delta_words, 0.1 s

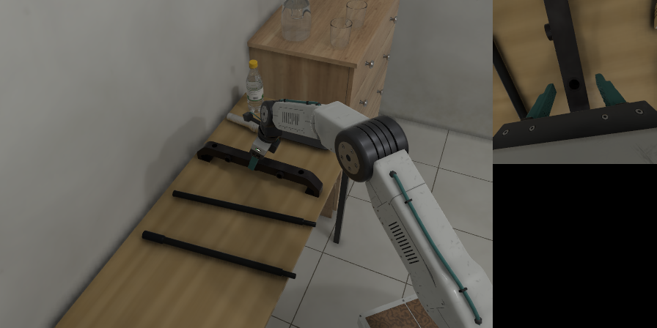R -31 1002 1016, -30 94 15, 45 0 89, 71. Camera 1079, -5 71 70, 100 7 0

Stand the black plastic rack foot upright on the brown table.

R left 5 down 16 away 2 tipaway 0
